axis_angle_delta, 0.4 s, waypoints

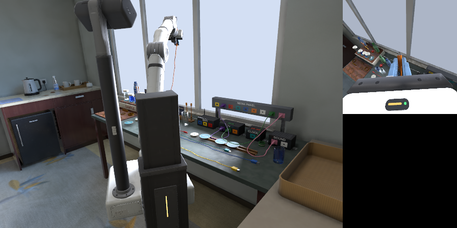R 700 -291 646, 77 -36 -53, -44 -90 -2, 11. Base. Camera -815 88 615, 93 -19 -30, -22 -97 -6

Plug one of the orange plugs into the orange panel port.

position: -6.1 -0.6 1.2; rotation: 0.52 -0.29 -0.80 26.1; gripper: 0.0
base: 0.0 0.0 0.0
